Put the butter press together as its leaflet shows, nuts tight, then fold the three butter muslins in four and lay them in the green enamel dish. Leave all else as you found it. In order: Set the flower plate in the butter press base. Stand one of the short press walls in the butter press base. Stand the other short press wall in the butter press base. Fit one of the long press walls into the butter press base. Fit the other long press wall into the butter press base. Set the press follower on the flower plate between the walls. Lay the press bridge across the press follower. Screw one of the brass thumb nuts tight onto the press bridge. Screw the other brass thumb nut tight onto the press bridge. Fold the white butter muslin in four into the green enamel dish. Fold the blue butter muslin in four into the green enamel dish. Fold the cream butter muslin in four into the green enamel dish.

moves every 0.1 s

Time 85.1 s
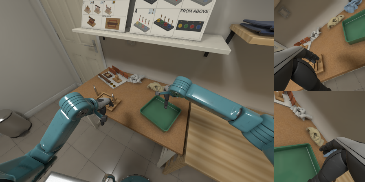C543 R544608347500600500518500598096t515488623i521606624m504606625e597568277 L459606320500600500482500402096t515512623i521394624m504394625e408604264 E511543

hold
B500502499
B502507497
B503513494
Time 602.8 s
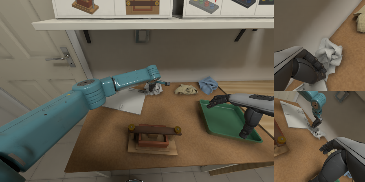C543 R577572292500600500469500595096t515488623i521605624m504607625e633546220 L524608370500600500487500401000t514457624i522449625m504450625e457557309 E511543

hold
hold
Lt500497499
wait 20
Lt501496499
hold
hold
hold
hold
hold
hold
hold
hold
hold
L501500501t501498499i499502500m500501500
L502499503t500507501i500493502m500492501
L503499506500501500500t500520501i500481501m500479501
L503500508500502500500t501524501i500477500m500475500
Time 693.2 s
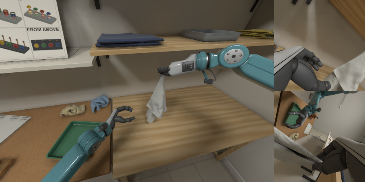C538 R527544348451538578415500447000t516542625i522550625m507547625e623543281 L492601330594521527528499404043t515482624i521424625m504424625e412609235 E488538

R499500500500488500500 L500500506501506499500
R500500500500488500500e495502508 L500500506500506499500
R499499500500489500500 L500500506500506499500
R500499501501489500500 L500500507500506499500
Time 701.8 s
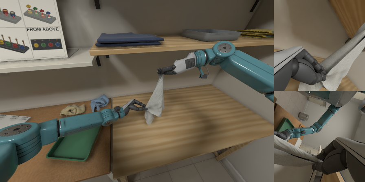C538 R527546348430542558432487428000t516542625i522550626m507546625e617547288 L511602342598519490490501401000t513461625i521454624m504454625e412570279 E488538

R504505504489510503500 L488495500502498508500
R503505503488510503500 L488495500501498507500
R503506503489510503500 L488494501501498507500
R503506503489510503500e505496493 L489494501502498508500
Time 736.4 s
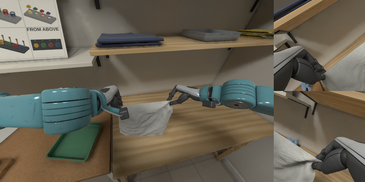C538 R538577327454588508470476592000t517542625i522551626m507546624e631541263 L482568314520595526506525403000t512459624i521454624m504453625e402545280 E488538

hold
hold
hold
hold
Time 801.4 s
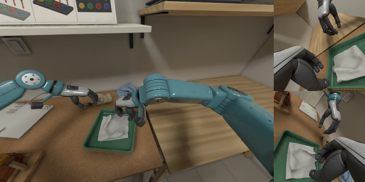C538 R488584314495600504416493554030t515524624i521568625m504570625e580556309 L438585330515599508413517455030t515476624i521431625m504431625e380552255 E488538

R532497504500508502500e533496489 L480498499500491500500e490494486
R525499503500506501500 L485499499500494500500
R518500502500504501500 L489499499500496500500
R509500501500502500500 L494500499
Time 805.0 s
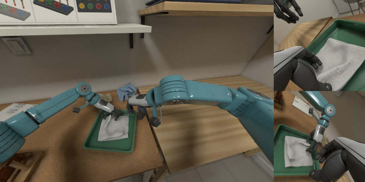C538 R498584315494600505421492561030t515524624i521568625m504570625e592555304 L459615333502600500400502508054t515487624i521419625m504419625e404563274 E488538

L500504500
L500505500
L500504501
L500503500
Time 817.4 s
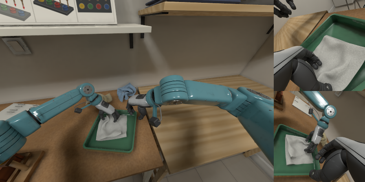C538 R498584315494600505421492561030t515524624i521568625m504570625e592555304 L457618332490599501401490507054t515488624i521419625m504420625e405563275 E488538

L503502499i500500501
L503503499
L504503499
L504503498
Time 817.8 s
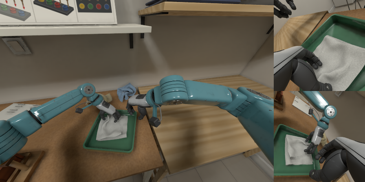C538 R498584315494600505421492561030t515524624i521568625m504570625e592555304 L459618332490600501401490507053t515488624i521420626m504419625e406563275 E488538

L504503498
L503503499m501498501
L503503499i501497500
L504503499
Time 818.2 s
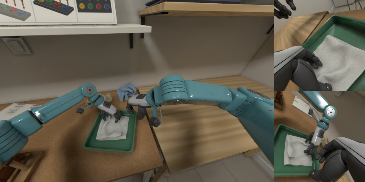C538 R498584315494600505421492561030t515524624i521568625m504570625e592555304 L460617331490600501401490507054t515488624i521420626m504418625e406563275 E488538

L504503498
L504503498m500498501
L503503499i500498500
hold
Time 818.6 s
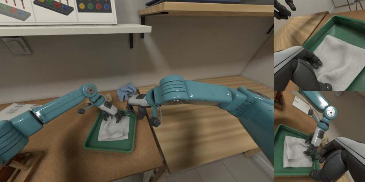C538 R498584315494600505421492561030t515524624i521568625m504570625e592555304 L461617331490600501401490507054t515488624i522419626m505419625e406563276 E488538

L501503499
Lm499498501
hold
Li499498500
L500504500500500499500
L500504500499501498500
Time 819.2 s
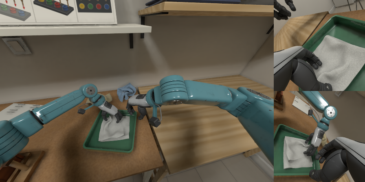C538 R498584315494600505421492561030t515524624i521568625m504570625e592555304 L462618331491600501401491507054t515488624i521418625m504419625e406564275 E488538

L499504500499501498500m500497501
L499504500500500497500
L499504500500500497500
L500504500499500497500i501499500
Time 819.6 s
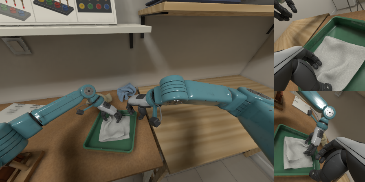C538 R498584315494600505421492561030t515524624i521568625m504570625e592555304 L461618331496600501400496508055t515488624i521418625m504419625e405565274 E488538

L500504500499500497500i501500500
L499504500499500497500
Li500501500
hold
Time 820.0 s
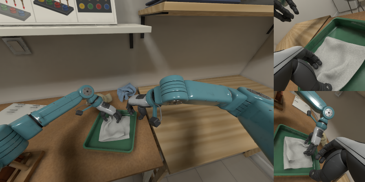C538 R498584315494600505421492561030t515524624i521568625m504570625e592555304 L461618331501600500400501508055t515488624i521417625m504419625e405566274 E488538

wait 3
Lt499500500
L500504499m501497500
Lt499500501
hold
Li500501500
Lm500498501
hold
L500504500m499499501
Lt501496499i500504500m500501500
Lt501494499i500505500m500502500
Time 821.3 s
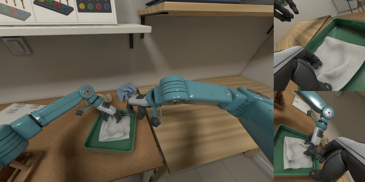C538 R498584315494600505421492561030t515524624i521568625m504570625e592555304 L462618331500600500400500508054t515487625i521419625m504418625e405566274 E488538

L501504500t501498500i499500500m500498500
L502504499t500509500i500491500m500492500
L503503499t500515500i500486500m500487500
L504504499t500515500i500486500m500488501
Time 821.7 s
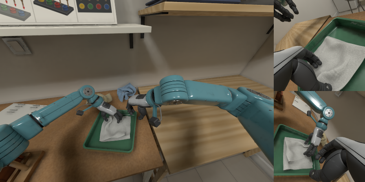C538 R498584315494600505421492561030t515524624i521568625m504570625e592555304 L462618331500600500400500508062t515490625i521414626m504413625e406566274 E488538

L504503500t500513499i500490499m500490500
L504503499t500509499i500494499m499492500
L504503499i500499499
L504503499t500499500i500502500
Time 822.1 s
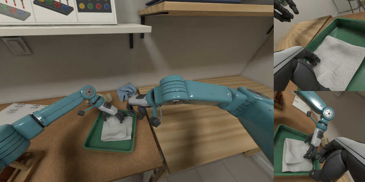C538 R498584315494600505421492561030t515524624i521568625m504570625e592555304 L464619331501600500400501508085t515504624i521404625m504404624e406566274 E488538

hold
Lt500497500m500498501
L501503500m500499501
hold
Lm501500501
Lm501501501
L500500500500500500500t500496500i500503500m500503501
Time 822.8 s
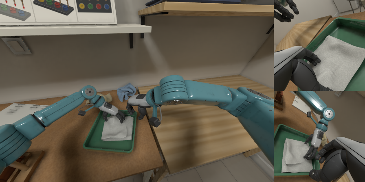C538 R498584315494600505421492561030t515524624i521568625m504570625e592555304 L465619331501600500400501508081t515501624i521406625m504404625e407567274 E488538

L500496500t500494501i500504501m500502501
L500491499500500501500t500485501i500510501m500505500
L500483499t501478499i500514500m500507499
L500476500500499501500t500503500i500499500m500503500
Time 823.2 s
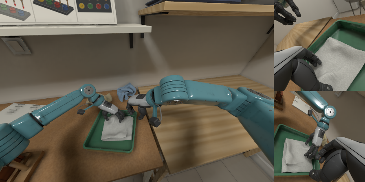C538 R498584315494600505421492561030t515524624i521568625m504570625e592555304 L464615330501600500400501508059t515487625i521416626m504409625e406565274 E488538

L499474501500496500500
L498484501500496499500
Lm500499500
hold
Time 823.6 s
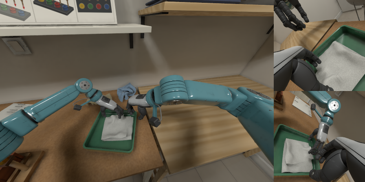C538 R498584315494600505421492561030t515524624i521568625m504570625e592555304 L464608331501600500400501504072t515496625i521410626m504410626e404562274 E488538

L500500500
Lt500501500i500498500m500502499
Lt500505500i498494500m500517494
Lt500510499i496489499m500535479
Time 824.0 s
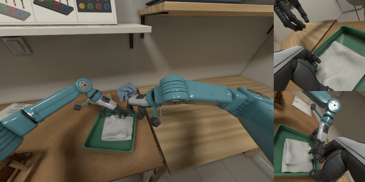C538 R498584315494600505421492561030t515524624i521568625m504570625e592555304 L464608331501600500400501504072t515500625i520406626m504420622e404562274 E488538

Lt500513499i495488498m502542458
Lt500511498i496491498m502528457
Lt500506499
hold
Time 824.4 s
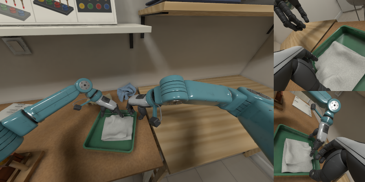C538 R498584315494600505421492561030t515524624i521568625m504570625e592555304 L464608331501600500400501504072t515512623i515394624m506456576e404562274 E488538

Lm500501497
Lt500498501i500501501
L501500501t500493502i500506502
L501500502500499500500t500488501i500511501
L502500504t500488501i500513501
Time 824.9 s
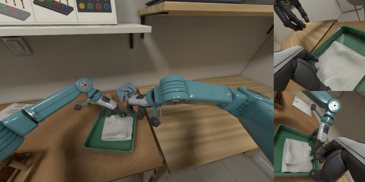C538 R498584315494600505421492561030t515524624i521568625m504570625e592555304 L464608331501600500400501503062t515505625i515401626m506457575e404562274 E488538

L503500505500498500500t500490500i500511500
L504500506500498500500t500491500i500511500
L504500507500497500500t500490500i500511500
L504500508500497500500t500490500i500511500
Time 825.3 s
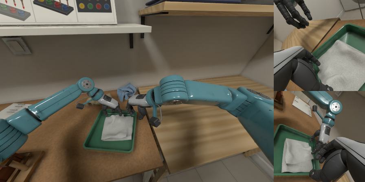C538 R498584315494600505421492561030t515524624i521568625m504570625e592555304 L466608334501600500400501500041t515493625i515416626m506457575e406562276 E488538

L505500508500497500500t500491500i500511500
L504500508500497500500t500492500i500512500
L504500507500497500500t501491500i500512500
L504500507500497500500t500491500i499506500
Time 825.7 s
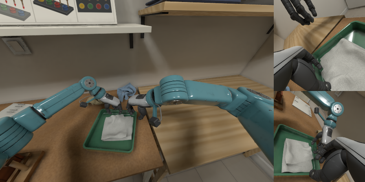C538 R498584315494600505421492561030t515524624i521568625m504570625e592555304 L468608337501600500400501496024t515482625i515430626m506457575e409562277 E488538

L504500506501497500500t500490500i500505500
L504500506501497500500t500495498i500508498m500500499
L504500505500496500500t500499499i500502499m500499500
L503500505500496500500t500498500i500499500m500499500
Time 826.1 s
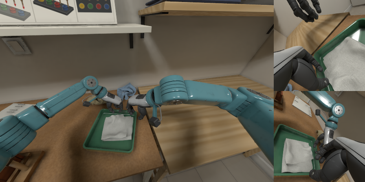C538 R498584315494600505421492561030t515524624i521568625m504570625e592555304 L469608339501600500400501491012t515474624i515438625m506457574e411561278 E488538

L502500504500497500500i500497501
L502500503500497499500
L502500502500497499500m500501500
L502501502500498500500
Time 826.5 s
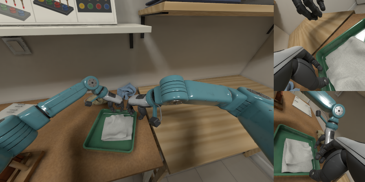C538 R498584315494600505421492561030t515524624i521568625m504570625e592555304 L470608341502600500401502486012t515472625i515435626m506456574e411562278 E488538

hold
L502504501500499500500
L502507501
L501509500
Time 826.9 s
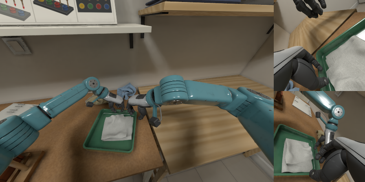C538 R498584315494600505421492561030t515524624i521568625m504570625e592555304 L471609341502600500401502485011t515472625i515435626m506457574e412562279 E488538

L501509500
L501509500
L500508501
L500506501
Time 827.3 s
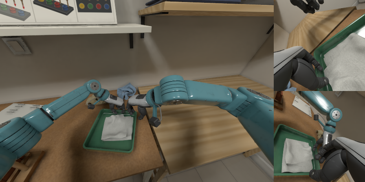C538 R498584315494600505421492561030t515524624i521568625m504570625e592555304 L471613342502600500401502485011t515472625i515435626m506457574e413564278 E488538

L500504500
hold
hold
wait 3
L500502500
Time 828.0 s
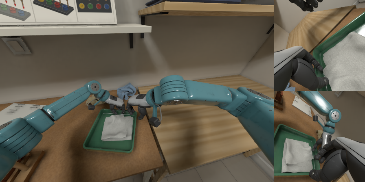C538 R498584315494600505421492561030t515524624i521568625m504570625e592555304 L471614342502600500401502485011t515472625i515435626m506457574e413565278 E488538

L500504500
L500505500
L500506500
L500506500
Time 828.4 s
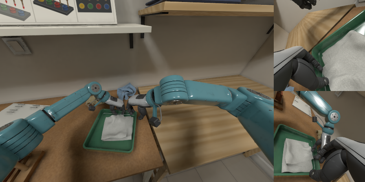C538 R498584315494600505421492561030t515524624i521568625m504570625e592555304 L471616342502600500401502485011t515472625i515435626m506457574e414566278 E488538

L500506500
L500505500
L500504500500501500500
hold
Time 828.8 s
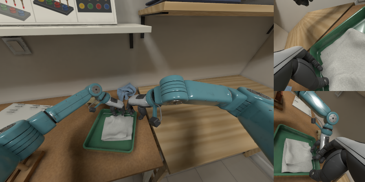C538 R498584315494600505421492561030t515524624i521568625m504570625e592555304 L471618341502600500401502485011t515472625i515435626m506457574e414567278 E488538

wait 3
L500501500
L500502500
hold
L500502500
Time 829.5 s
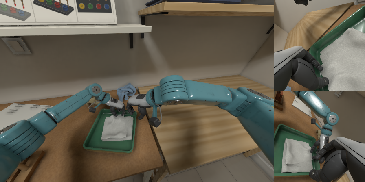C538 R498584315494600505421492561030t515524624i521568625m504570625e592555304 L471619342502600500401502486011t515472625i515435626m506457574e414567278 E488538

hold
Lt500499500
L500503500
hold
hold
L501502500
hold
hold
Lt499499499
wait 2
L500502500
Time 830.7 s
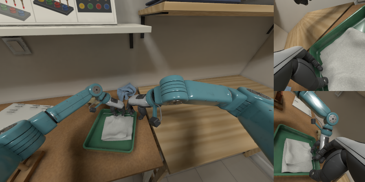C538 R498584315494600505421492561030t515524624i521568625m504570625e592555304 L471619342502600500401502486010t515471624i516435626m506457574e415567278 E488538

hold
Li499499500
Lt500497501i500505500
hold
L500503500t500496500i500505500
Lt501495500i501506500
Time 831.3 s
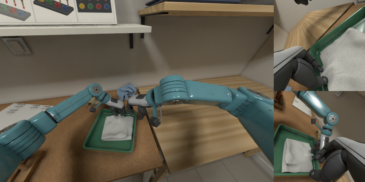C538 R498584315494600505421492561030t515524624i521568625m504570625e592555304 L471619342502600500401502486006t515469625i516440626m506457574e415567278 E488538

L500503500t501494500i501506500
Li501506500
Lt500494500i501506500
L500502499t500494499i501506499
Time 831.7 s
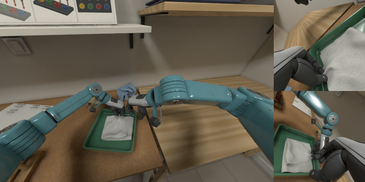C538 R498584315494600505421492561030t515524624i521568625m504570625e592555304 L471619342502600500401502486000t515464625i517446626m506457574e415567278 E488538

Lt500494500i501506499
Lt500494499i501506498
Li500504499
L500503500t501486495i502513495m500500499
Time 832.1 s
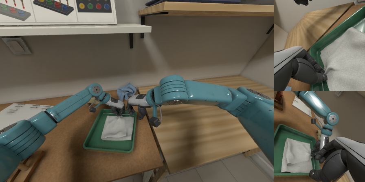C538 R498584315494600505421492561030t515524624i521568625m504570625e592555304 L471618342502600500401502486000t515463626i517448626m506457574e415567278 E488538

Lt502474489i504524489m500500497
Lt503467484i506532483
Lm500500497
Lm500500497
Lm500500497
